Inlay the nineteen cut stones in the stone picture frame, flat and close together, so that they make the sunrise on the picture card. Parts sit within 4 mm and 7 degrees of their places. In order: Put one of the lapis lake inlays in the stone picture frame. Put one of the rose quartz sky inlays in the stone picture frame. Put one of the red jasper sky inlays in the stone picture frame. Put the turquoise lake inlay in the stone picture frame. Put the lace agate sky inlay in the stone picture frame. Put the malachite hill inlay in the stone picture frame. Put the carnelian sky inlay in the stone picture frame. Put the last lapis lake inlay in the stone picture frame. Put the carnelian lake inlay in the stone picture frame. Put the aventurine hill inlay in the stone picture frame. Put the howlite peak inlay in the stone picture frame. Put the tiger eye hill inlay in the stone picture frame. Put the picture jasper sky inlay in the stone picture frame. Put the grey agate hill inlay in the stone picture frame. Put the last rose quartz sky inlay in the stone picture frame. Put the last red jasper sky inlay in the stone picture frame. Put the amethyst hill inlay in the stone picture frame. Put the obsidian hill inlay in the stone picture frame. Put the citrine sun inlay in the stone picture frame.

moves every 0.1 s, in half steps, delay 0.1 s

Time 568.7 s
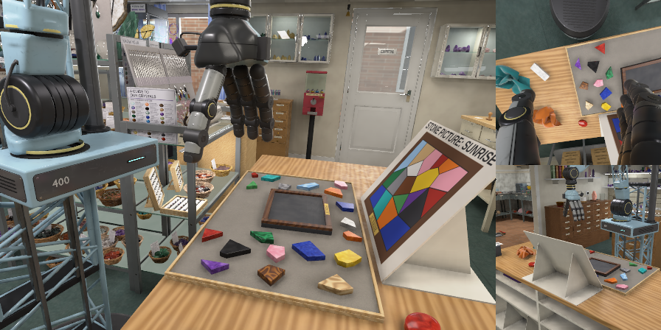C517 R493529372500600500547500588152t500408676i530590678m500590678r470590678e403402418

hold
Ri500503499r500503499
Ri500513494r500513494
Ri500520490r500520490
Ri500528483r500528483
Ri500521485r500521485
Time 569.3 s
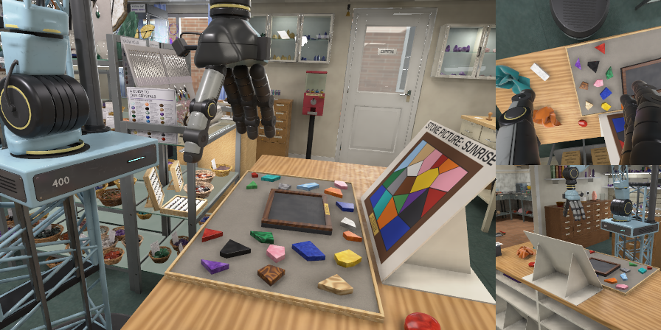C517 R493530372500600500547500588152t500408676i530606671m500590678r470606671e403402418

Ri500511491r500511491
Ri500505496r500505496
Rr500503497
Ri500507494r500507494
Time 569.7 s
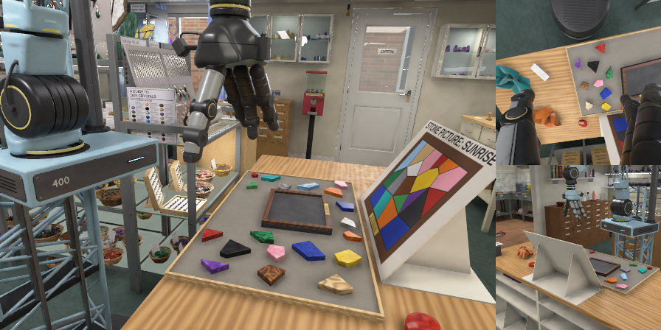C517 R493530372500600500547500588152t500407676i530619662m500590678r470619662e403402418

R502500502t500504500m500497500
R507500508t500507500i500503497m500493500
R517502515500498500500t500510500m500490500
R526502524t500510499m500490499
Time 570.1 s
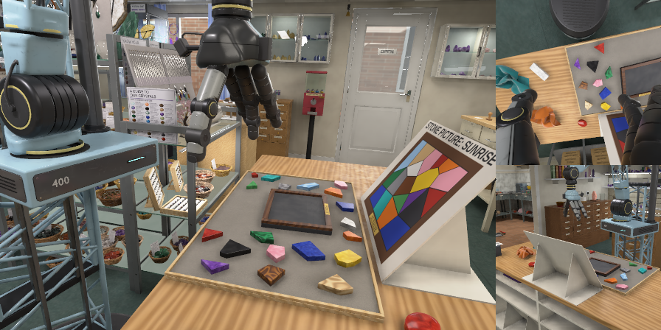C517 R494530373500600500547500588148t500413676i530624658m500584679r470624657e404403418

R537506533502496500500t500510499m500490499
R545508543502494500500t500508500m500490500
R552512548502494498500t500506500m500490500
R554514550502496498500t500506500m500489500
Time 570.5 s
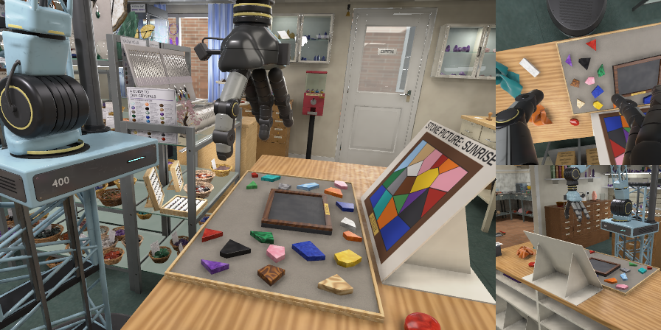C517 R502531381500600501544499590124t500424676i530625657m500571678r470625657e408403418

R554516550502496498500t500507500m500489500
R554520548502494498500t500508500m500489500
R552522548502494498500t500508499m500489500
R552522548502494500500t500508500m500489500
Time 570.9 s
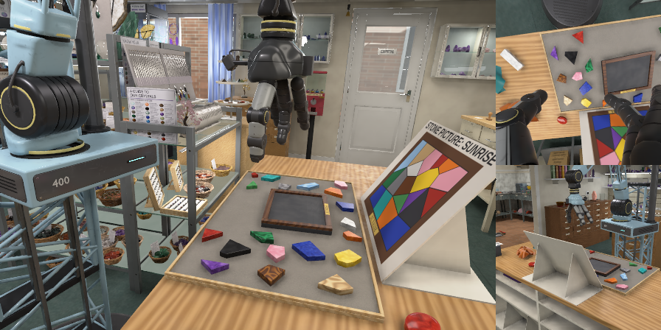C517 R514535392501600502541498591103t500432676i530625657m500558678r470625657e417405417

R552524546502494500500t500508500m500489497
R552528548502494498500t500509500m500488492
R550530549502496498500t500510500m500488488
R550528547502496498500t500510500m500490486
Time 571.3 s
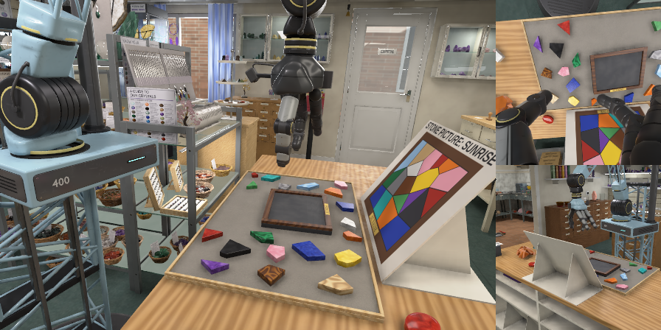C517 R525540402500600503537497593078t500441676i530625657m500542672r470625657e427409417

R549532545502494498500t500509500m500491490
R549532545502494498500t500509495m500497495
R550534547502496498500t500510490m500497498
R549534545502496498500t500511485m500498499
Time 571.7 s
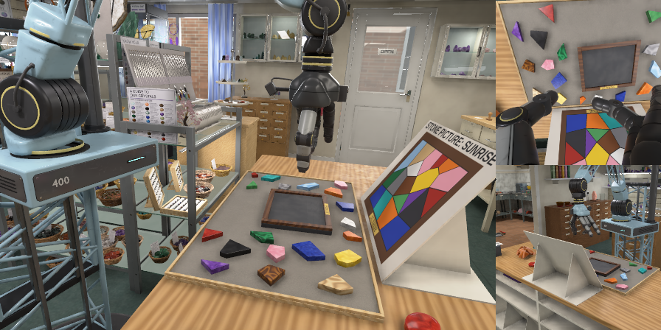C517 R536547412501600504534496594057t500452674i530625657m500533661r470625657e438413418

R547536545502494498500t500511486
R547538545502494498500t500509492
R547538543502496498500t500503502i500497503m500492497r500498502
R547540543502496498500t500495504i500501500m500499500r500499500e549530516
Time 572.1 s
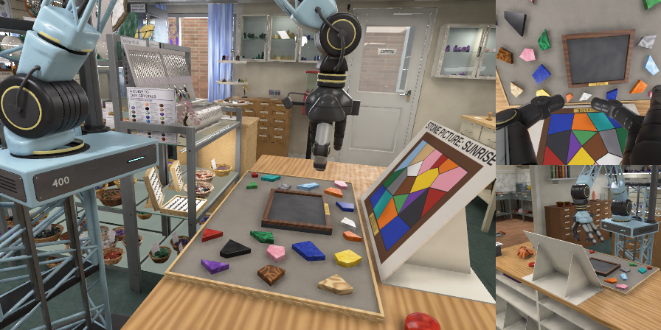C517 R546555421501600505530495595042t500466659i530625657m500531660r470625657e450419419

R545540543502496498500t500498499
R545540543502496498500t500502496i500501499r500501499
R545542541502494498500t500504497
R545542541t500504498i500499501m500493497r500503497
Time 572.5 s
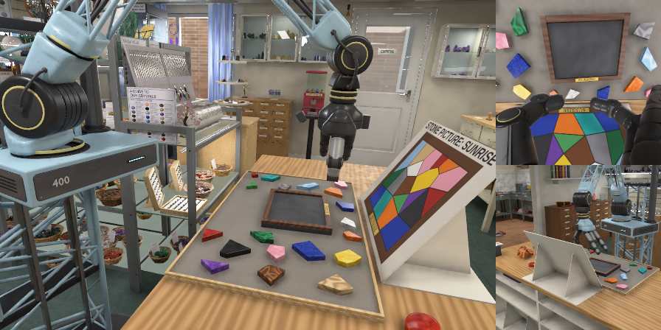C517 R556564430501600506527494596041t500465659i530624658m500530660r470620661e461426422

R543544543502496498500t500510496i500496504m500484494r500499501
R543544541502496498500t500501500i500501498m500502501r500505496
R543544537502496498500i500502498r500505496
R541544539502496500500
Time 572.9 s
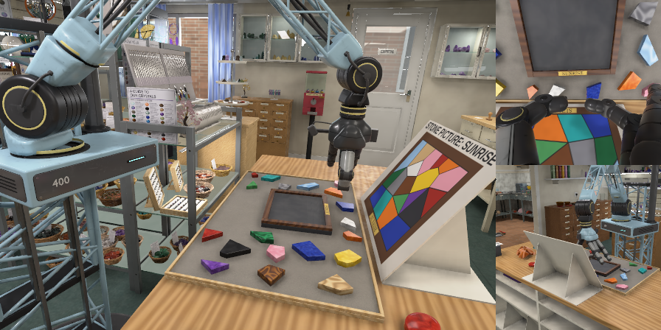C517 R566573439501600507524493597030t500470657i530622659m500523658r470622660e471435425

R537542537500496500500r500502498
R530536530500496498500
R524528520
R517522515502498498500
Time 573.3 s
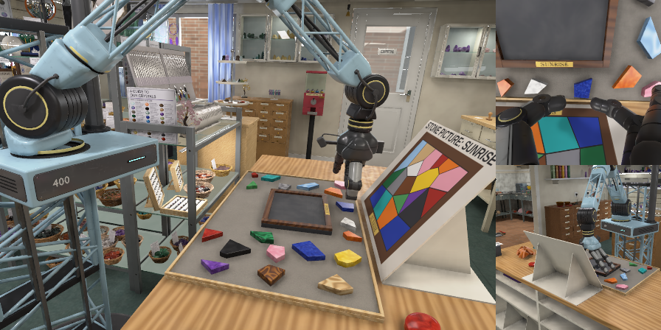C517 R574582446501600507522493597039t500468658i530624657m500530660r470624657e480444428

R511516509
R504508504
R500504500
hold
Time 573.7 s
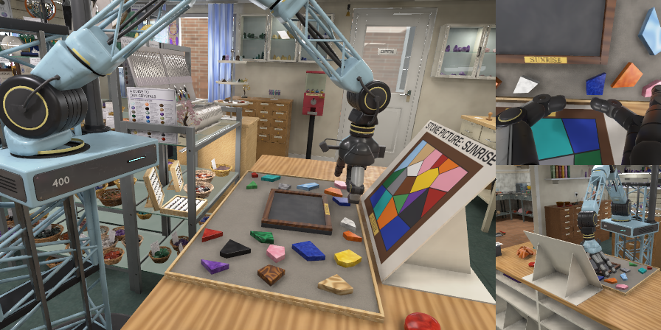C517 R576585448501600508521492597039t500468658i530624657m500530660r470625657e483447429

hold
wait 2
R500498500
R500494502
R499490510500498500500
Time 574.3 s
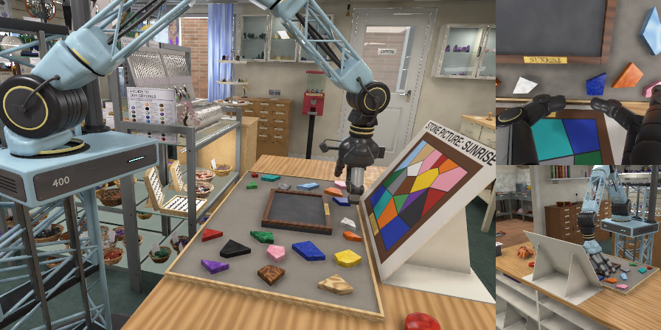C517 R576585448501600508521492597039t500468658i530624657m500530660r470625657e483447429

R500490526500492500500
R499498540500488500500
R499516542500490500500
R499530536500492500500e512518523
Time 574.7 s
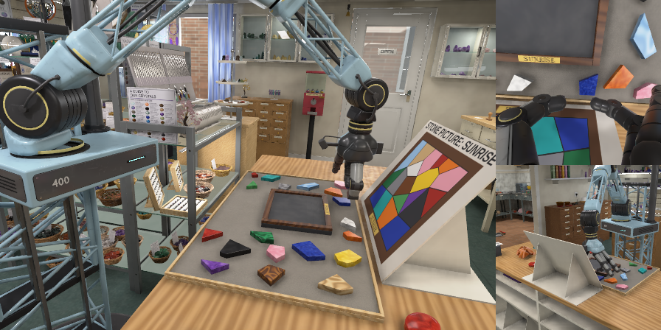C517 R576584453501600508516492598039t500468658i530624657m500530660r470625657e482447431

R500534522500494500500
R501528510
R500518498
R500510498
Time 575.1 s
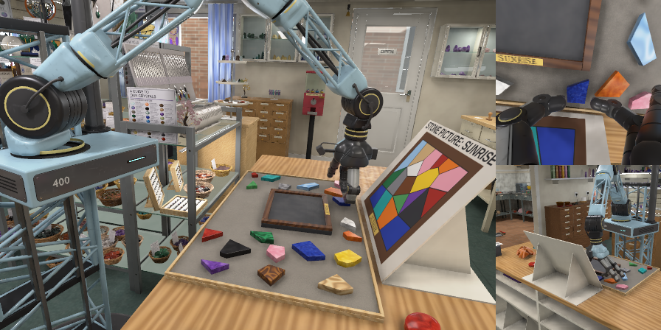C517 R576590458501600507512493599039t500468658i530624657m500530660r470625657e485451434

hold
hold
hold
R498500500
Rt500504500m500498500
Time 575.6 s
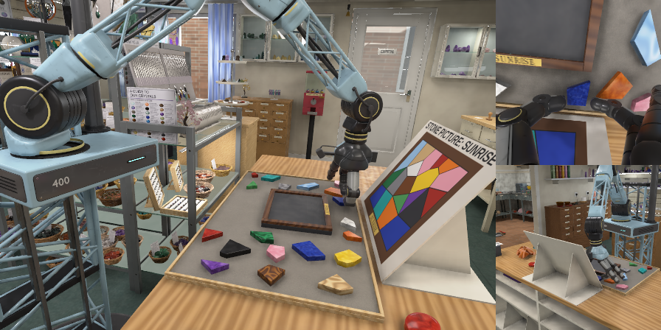C517 R576591458501600508512492599039t500468658i530624657m500530660r470625657e486452434

R500506500t500507500m500495500
R500512498
R500510498m500495500
Rt500497500m500495500
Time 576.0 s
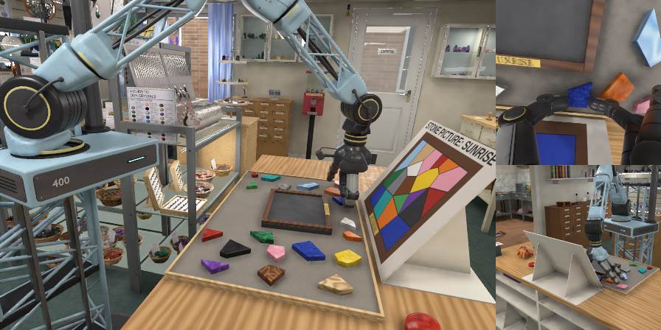C517 R576593458501600508512492599030t500473658i530624657m500526660r470625657e486452434

Rt500498499i500499501m500498499r500499501
Rt500499499i500495504m500498498r500495504
Rt500502499i500494505m500498498r500494505
R500500500i500493505m500498499r500494505
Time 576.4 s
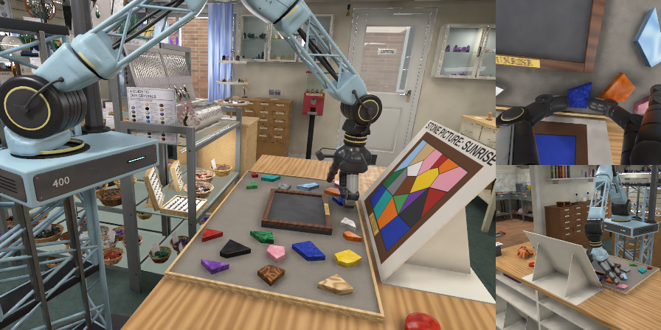C517 R576593458501600508512492599030t500472657i530622659m500525660r470622659e486452434

R500498500i500494505r500494505
R500490500i500495504r500494504
R498480498500502498500
R491468489500512498500
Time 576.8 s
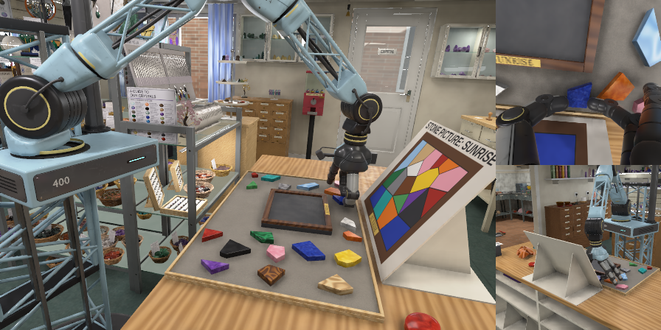C517 R576592458501600508512492599029t500472658i530615665m500525660r470614665e486452434

R482462477500524500500
R471468462500542500500
R462478453500556500500
R458486445500562502500
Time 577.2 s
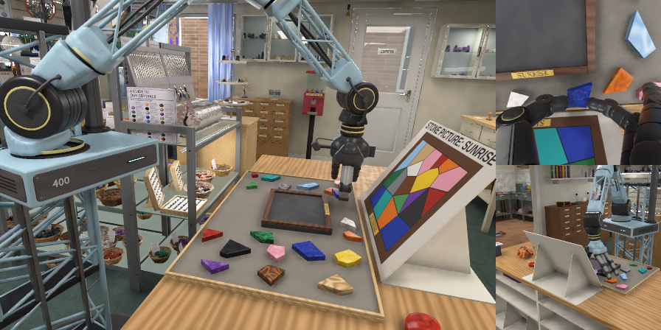C517 R571585452503600507535492593029t500472658i530614666m500525660r470613666e481445434

R456492443500564502500
R458496443500564500500e469468512
R456496443500564500500e469470514
R456496443500564500500e473474514
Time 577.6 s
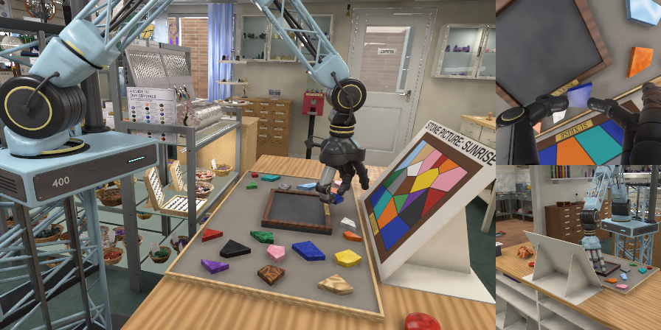C517 R562584440507600505574492567029t500472658i530614666m500525660r470613666e473437435

R458498443500564502500e475478512
R458500445500564502500
R460502447500562500500
R464504452498554500500
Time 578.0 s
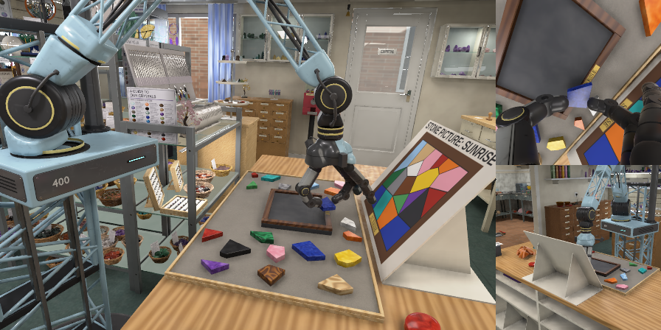C517 R553584428508600502597491524029t500472658i530614666m500525660r470613666e468432437

R471506460498544502500
R480510471500532502500
R484512479500522500500
R491512489498510500500
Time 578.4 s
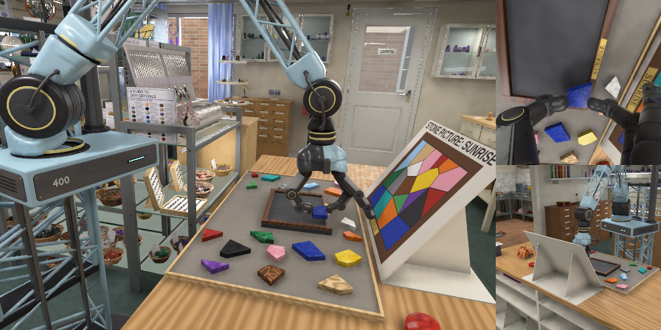C517 R547585420508600500599492494029t500472658i530614666m500525660r470613666e466431438

R498510498
R500506500500500500500
hold
R498498498500500500500
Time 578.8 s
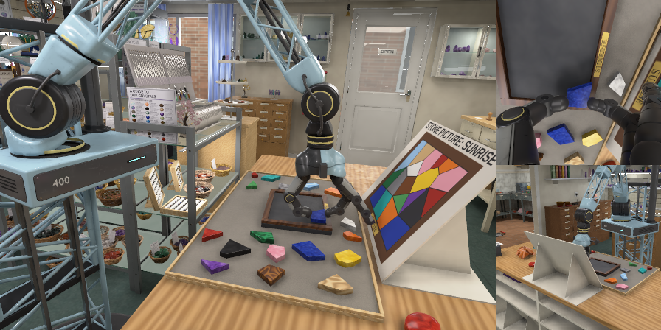C517 R547587419508600499599492491029t500472658i530614666m500525660r470613666e466431439

hold
R500500500498500500500
R500502500492500501500
R498506502488498501500
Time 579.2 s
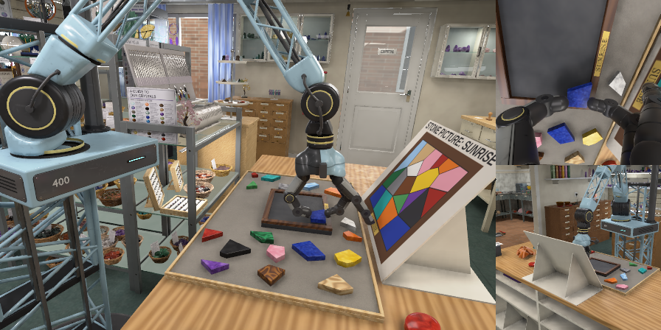C517 R546587419508600498599492491029t500472658i530614666m500525660r470613666e466431439

R500508504490498501500
R500510500
R500508498
R500506498
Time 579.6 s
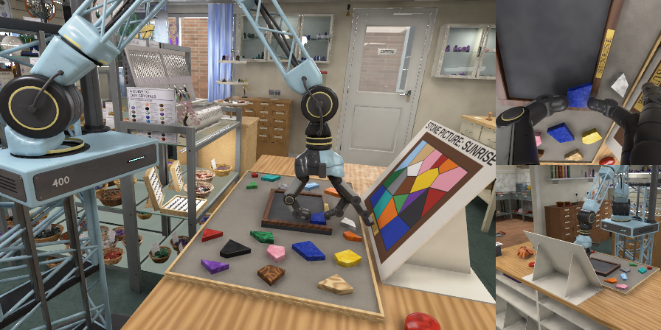C517 R546589419508599493599492492029t500472658i530614666m500525660r470613666e467433444

hold
hold
R502500500
hold
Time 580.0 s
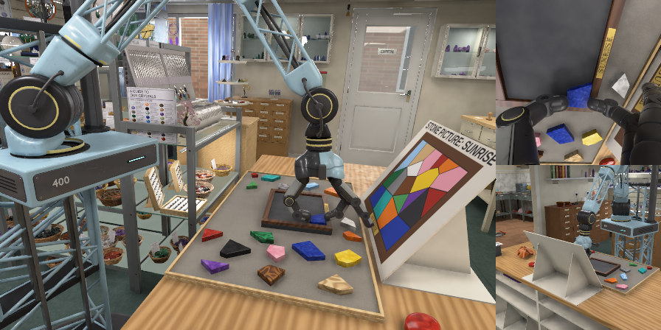C517 R546590419508599493599492492029t500472658i530614666m500525660r470613666e468433444

R500500500
hold
Rt500501500
Rm500499500
Rt500499500m500501500
hold
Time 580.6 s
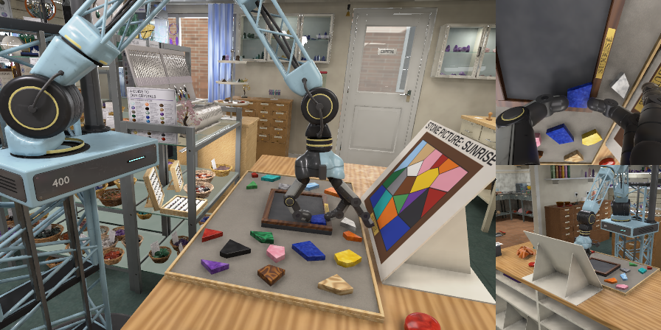C517 R547590419508599493599492492029t500472658i530614666m500525660r470613666e468434444

Rt500498500m500502500
Rt500498500i500504497m500503500r500505497
Ri500507494r500508494
Ri500508493r500508494
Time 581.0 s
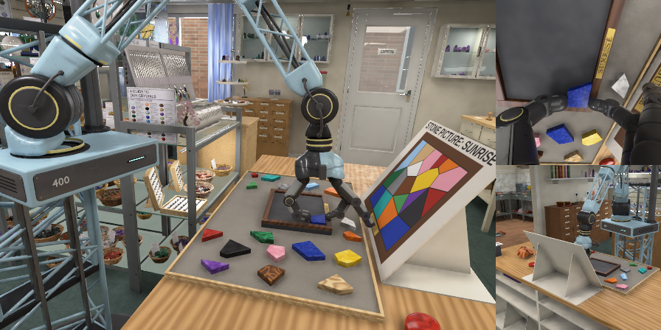C517 R547590419508599493599492492033t500470658i530616664m500527660r470616664e468434444

Ri500507495r500506495
hold
Ri500503498r500502498
hold
Rr500501499
